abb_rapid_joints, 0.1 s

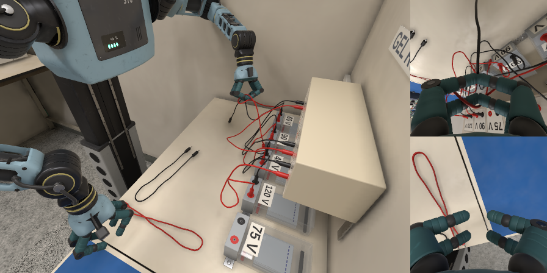R joints 28 93 -77 131 45 -48 165, 280 -342 88, 15 0 -99, -31 -95 -5, 23, tips 19 -20 109, 19 20 109, -19 20 109, -19 -20 109. L joints 43 81 -65 124 77 -50 -98, 422 243 193, 28 -35 -89, 75 66 -2, 0, tips 19 3 110, 19 -6 111, -19 -4 110, -19 4 110. Torso joints 883. Base. Camera 591 -441 580, -36 69 -63, 89 45 -2
T_ROB_R: MoveAbsJ [27.5,92.7,-77.2,131.4,45.0,-48.1,165.1], vmax, fine, tool0;
T_ROB_R: g_MoveTo 23.4;
T_ROB_R: Set_thumb [18.6,-20.1,109.1];
T_ROB_R: Set_index [18.6,19.5,108.7];
T_ROB_R: Set_middle [-18.6,19.7,108.8];
T_ROB_R: Set_ring [-18.6,-20.0,108.8];
T_ROB_L: MoveAbsJ [43.0,80.8,-64.5,123.5,77.2,-49.8,-97.7], vmax, fine, tool0;
T_ROB_L: g_MoveTo 0.0;
T_ROB_L: Set_thumb [18.6,3.0,110.3];
T_ROB_L: Set_index [18.6,-6.3,110.8];
T_ROB_L: Set_middle [-18.6,-4.4,110.3];
T_ROB_L: Set_ring [-18.6,4.2,109.6];
Set_torso [883.5];
Set_base [0.0,0.0,0.0];

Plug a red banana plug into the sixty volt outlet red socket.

T_ROB_R: MoveAbsJ [27.5,92.6,-77.2,131.3,45.0,-48.0,165.1], vmax, fine, tool0;
T_ROB_R: g_MoveTo 23.6;
T_ROB_R: Set_thumb [18.6,-20.5,109.2];
T_ROB_R: Set_index [18.6,20.0,108.6];
T_ROB_R: Set_middle [-18.6,20.0,109.0];
T_ROB_R: Set_ring [-18.6,-20.3,109.0];
T_ROB_L: MoveAbsJ [51.8,74.7,-59.8,122.1,85.4,-68.8,-105.3], vmax, fine, tool0;
T_ROB_L: Set_thumb [18.6,-15.4,90.3];
T_ROB_L: Set_index [18.6,19.1,79.5];
T_ROB_L: Set_middle [-18.6,19.6,79.4];
T_ROB_L: Set_ring [-18.6,-19.6,80.0];
Set_base [-0.1,0.0,0.0];
